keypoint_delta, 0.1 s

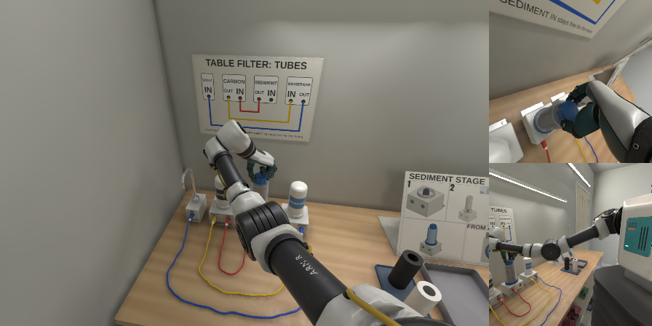R 56 498 662, 0 100 0, 92 0 40, 36, tips 15 23 124, 24 74 125, 5 73 125, -10 40 61, -21 40 55. Base. Head -36 33. Camera 725, 0 55 83, 100 0 0

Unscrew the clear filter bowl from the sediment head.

R501499500522501494479501506t504541483i498476493m500478492r500500498l500500498 B500500500
